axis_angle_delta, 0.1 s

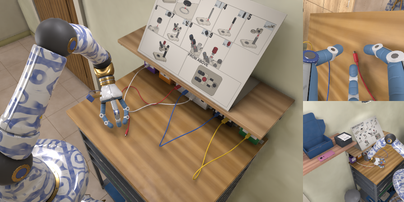R 387 126 914, -9 -74 -67, 7 66 -75, 44, tips 0 -30 147, 26 15 147, -26 15 147. Camera 259 -422 1655, 30 60 -75, 90 -44 0

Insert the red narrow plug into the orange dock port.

position: 1.3 -0.7 -0.7; rotation: 0.07 0.06 -1.00 5.4; gripper: 2.5; thumb: 0.0 0.9 0.0; index: -0.7 -0.4 0.0; middle: 0.7 -0.4 0.0
